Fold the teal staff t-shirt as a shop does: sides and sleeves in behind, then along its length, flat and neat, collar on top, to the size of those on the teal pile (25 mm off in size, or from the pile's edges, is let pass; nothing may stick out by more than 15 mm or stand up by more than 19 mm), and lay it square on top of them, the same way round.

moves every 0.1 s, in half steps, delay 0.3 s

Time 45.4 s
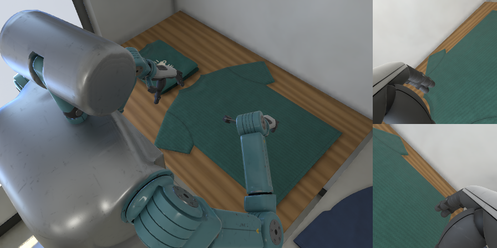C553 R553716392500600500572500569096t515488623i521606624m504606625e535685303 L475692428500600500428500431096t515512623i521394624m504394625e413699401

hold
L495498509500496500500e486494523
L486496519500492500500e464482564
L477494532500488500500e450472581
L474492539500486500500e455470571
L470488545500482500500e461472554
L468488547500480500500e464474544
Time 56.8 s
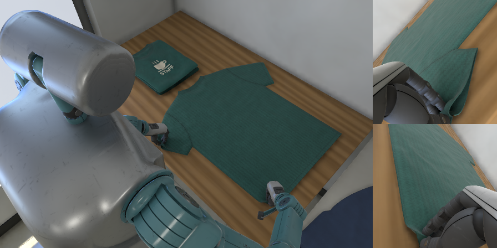C553 R565769358500600504502496600001t515534625i522550626m504551626e537682280 L459769426503600502416504446003t515465624i521448626m504446625e371691405

Rt506545475i495471483m502484490 Lt500496499i500502499m500502499
Rm502484491 Lt502481493i498512495m500506496
Lt504466484i496522489m501512493
Lt506456475i496529483m501516491
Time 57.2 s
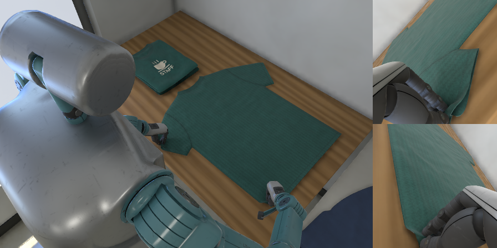C553 R565769358500600504502496600000t515535625i522549625m504549626e537682280 L459769426503600502416504446000t515464626i522450625m504450626e371691405

Lm502514492
hold
L498504502i496525485
hold
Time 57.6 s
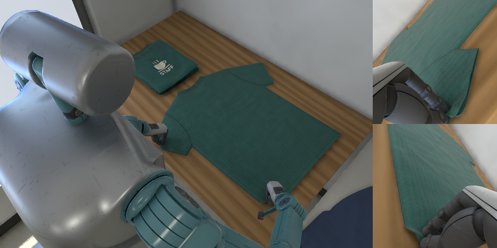C553 R565769358500600504502496600000t515535625i522549625m504549626e537682280 L459769426503600502416504446000t513461624i521455624m504452625e371691405

hold
R498500496 L498498500
R495492494 L496490498
R493484495 L494482499
R494478497e512482483 L494476497
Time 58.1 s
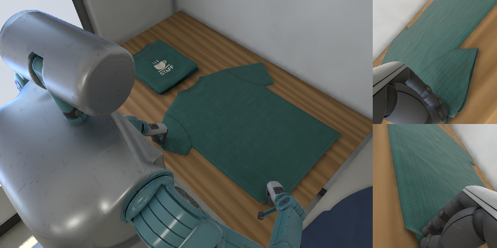C553 R565769357500600504502496600000t515535625i522549625m504550626e537682280 L459769426503600502416504446000t513461624i521456624m503452625e371691405

R493476495 L493476495t508458476m502515491
R495474494 L495476494
R496478496 L496480496
R496482496 L496484496m502516491
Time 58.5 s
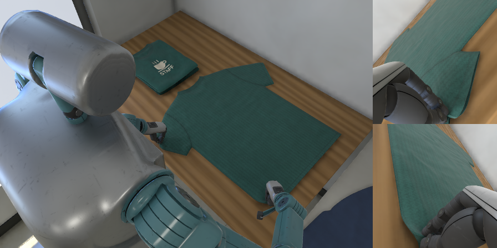C553 R564765356500600503502497600000t515535625i522549625m504550626e539679276 L458765425503600502416504446000t513460624i521456624m503451625e369690406

L498490498
R500496500
hold
hold
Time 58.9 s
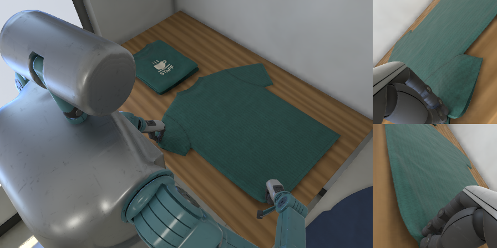C553 R563761355500600503502497600000t515535625i522549625m504550626e540677274 L457761424503600502416504446000t513460624i521456624m503451625e367688406

R500500500
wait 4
B499500500
B492499500
B479498500
B464497500
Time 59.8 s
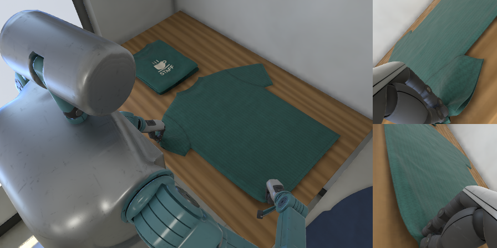C553 R563761356500600504502496600000t515535625i522549625m504550626e540677274 L457761424503600502416503446000t512458624i521457623m503450626e367688406

B452496501
B444496501
B442495501
B443495500
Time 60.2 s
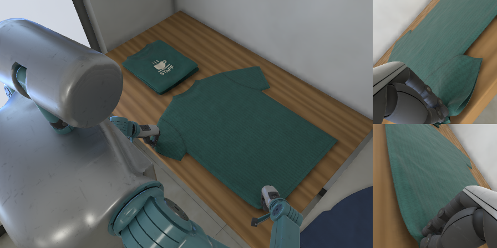C553 R551761343500600503502497600000t515535625i522549625m504550626e531677263 L446761412503600502416503446000t512458624i521457623m503450626e358688396

B449496500
B458497501
B471498501
B487499500
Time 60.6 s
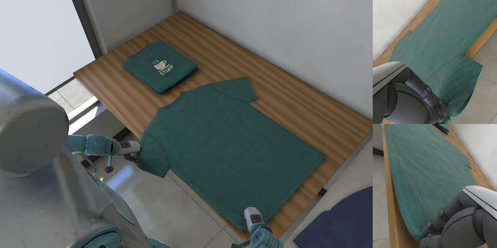C553 R535761325500600504502496600000t515535625i522549625m504550626e515677245 L430761393503600502416504446000t512458624i521457623m503450626e341688377

hold
hold
hold
hold
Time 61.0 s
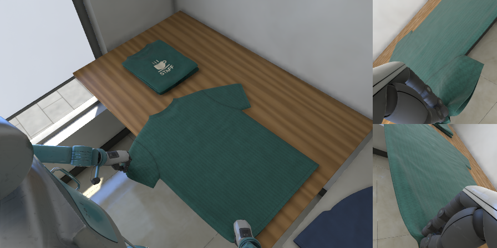C553 R532761321500600504502496600000t515535625i522549625m504550626e510677239 L426761389503600502416504446000t512458624i521457623m503450626e336688371

hold
hold
hold
hold
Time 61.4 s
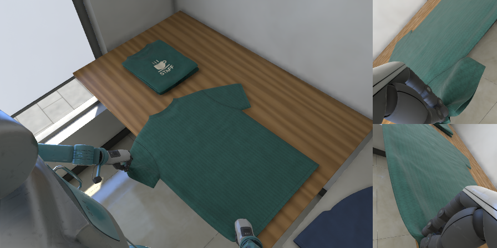C553 R532761321500600504502496600000t515535625i522549625m504550626e510677239 L426761390503600502416504446000t512458624i521457623m503450626e336688371

R500496502500504500500 L502486502
R502492504500510500500 L505474506500498500500
R506490503500512500500 L509466507500496500500
R506490503498514500500 L509462509
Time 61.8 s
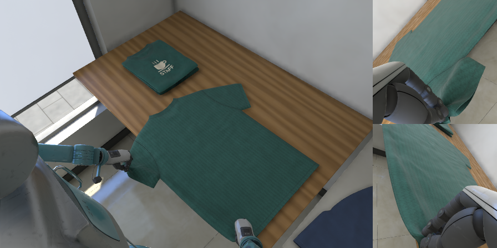C553 R532761322500600504503496600000t515535625i522549625m504550626e510677239 L426760390503600502416503446000t512458624i521457623m503450626e336688372

R507490505498514500500 L511460511500496500500
R507488505500516500500 L513458513500496502500
R507488507500516500500 L515456515500496502500
R509488507500518500500 L518456518500496500500
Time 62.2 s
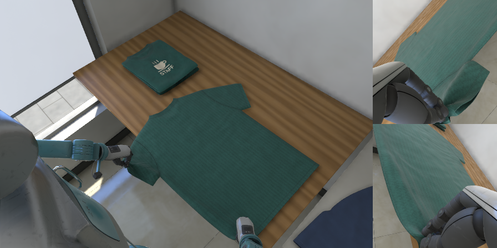C553 R533759322500600503512497599000t515535625i522549625m504550626e510677239 L428753392503600502418503443000t512458624i521457623m503450626e336687374

R509488509498518500500 L522456520498496500500
R509486509498520500500 L524456522498496500500
R511488511500520500500 L527456526500496502500
R511488511500520500500 L531456529500496502500
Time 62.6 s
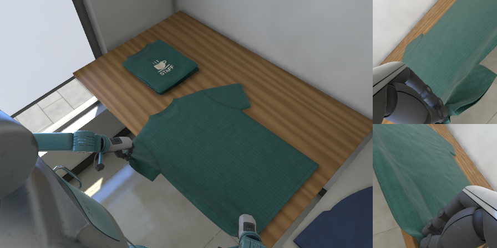C553 R535756324500600503525498597000t515535625i522549625m504550626e508678238 L432744395502600501419503441000t512458624i521457623m503450626e338687377

R511490511498520500500 L533458531500494500500
R513490513498520500500 L533462533500494500500
R513490513500520500500 L536468535500496500500
R511492513500522500500 L538470535500496500500
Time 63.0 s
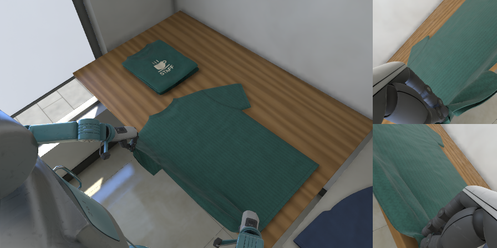C553 R538753327500600502540499592000t514535625i522549625m504550626e506681239 L439734402501600501422502438000t512457624i521457623m503450626e345688382

R511494511500520498500 L538474535500494500500
R513494513498520500500 L538476535
R513496511498518500500 L536480537500496502500e545496524
R513496513500518500500 L536484535500496502500e544494522
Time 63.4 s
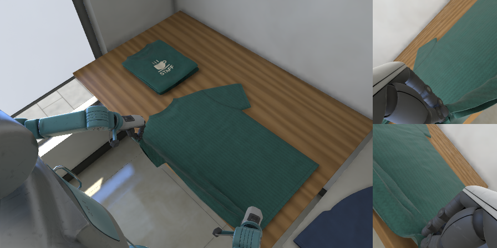C553 R540752329500600502552498586000t514535625i522549625m504550626e504684242 L446728408501600501424502435000t512457624i521457623m503450626e353688386

R511498511500518498500 L535488533500496500500
R511496511500516500500 L533490533500496500500
R509498509498516500500 L531494531500496500500
R511498509498514500500i495472483 L531496527500496500500
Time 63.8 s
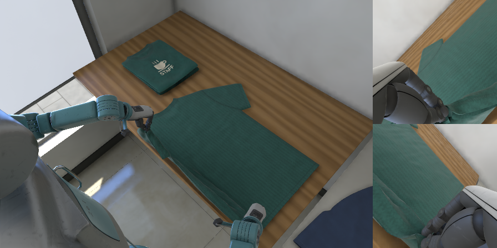C553 R542751331500600501562499578000t514535625i522548625m504550626e502686246 L453725415500600501425501433000t512457624i521457623m503450626e362688390

R509500509500512500500 L529498525
R509500507500510500500 L522498522500498500500
R505500506 L513500513500498500500
R502500502500504500500
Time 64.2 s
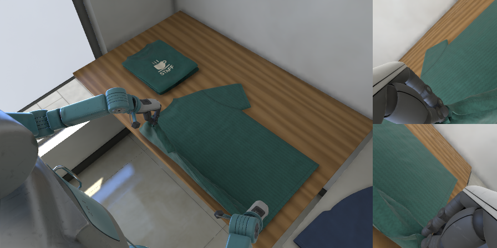C553 R544751333500600500570500571000t514535625i522548625m504550626e500688249 L459724421500600500427500432000t512457624i521457623m503450626e370687392

R500500500 L500500502
hold
hold
hold
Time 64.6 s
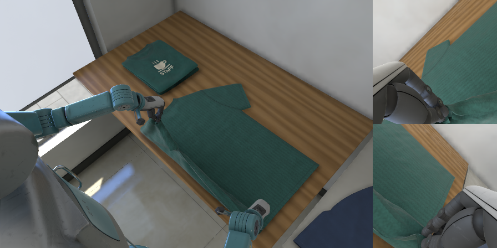C553 R545751334500600500572500569000t513535625i522548625m504550626e500689251 L461724423500600500428500431000t512457624i521457623m503450626e372687392

L500500498 B501500500
R498500496 L498500496 B502500500
R495500494 L496500496 B503500500
R493500495 L493500495 B504500500
R491500493 L491500493 B505500500
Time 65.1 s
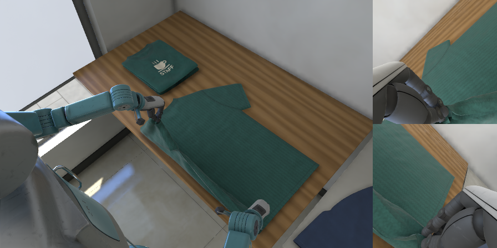C553 R545751334500600500572500569000t513535625i522548625m504550626e500689251 L461724423500600500428500431000t512457624i521457623m503450626e372687392

R491500491 L489500491 B507500500
R489500487 L489500489 B508500500
R487500487 L487500487 B509500500
R485500485 L485500485 B510500500
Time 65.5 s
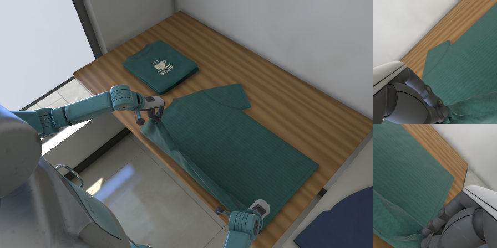C553 R545751334500600500572500569000t513535625i522548625m504550626e501689250 L461724423500600500428500431000t512457624i521457623m503450626e372687394

R482500484 L482500484 B511500500
R482500482 L482500482 B512500500
R480502482 L480500482 B513500500
R480500480e497496474 L480500480 B514500500
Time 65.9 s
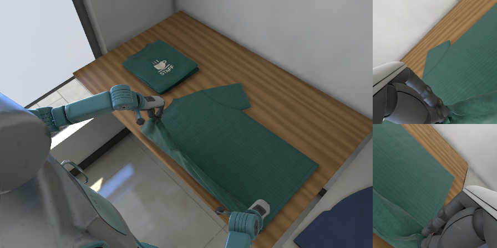C553 R545751334500600500572500569000t513535625i522548625m504550626e503689249 L461724423500600500428500431000t512457624i521457623m503450626e372688395

R478500478 L480500480 B514500500
R478500478 L478502478 B515500500
R476500478 L476500476 B516500500
R476500476 L476500476 B516500500
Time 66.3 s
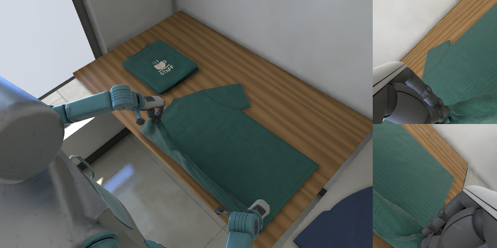C553 R545751334500600500572500569000t513535625i522548625m504550627e506689248 L461724423500600500428500431000t512457624i521457623m503450626e371688398

R476502476 L476500476 B516500500
R475500474 L474500476 B517500500
R475500474 L473500474 B517500500
R476500476 L476502476 B517500500
